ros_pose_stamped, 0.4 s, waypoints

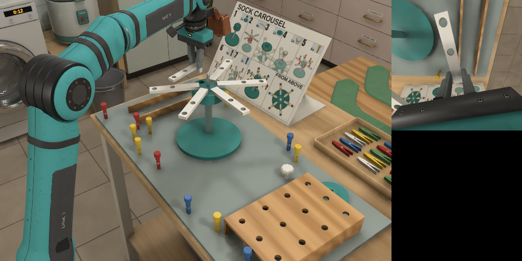R 607 529 171, 1 1 -100, -54 84 1, 22. Camera 297 -625 807, 20 77 -61, 96 -27 -3
pose: {position: {x: 0.6071, y: 0.5294, z: 0.1710}, orientation: {x: -0.280, y: 0.960, z: 0.004, w: 0.004}}
gripper: {position: 0.0218}

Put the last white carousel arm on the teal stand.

pose: {position: {x: 0.5910, y: 0.4620, z: 0.2167}, orientation: {x: 0.098, y: 0.995, z: 0.002, w: 0.002}}
gripper: {position: 0.0000}
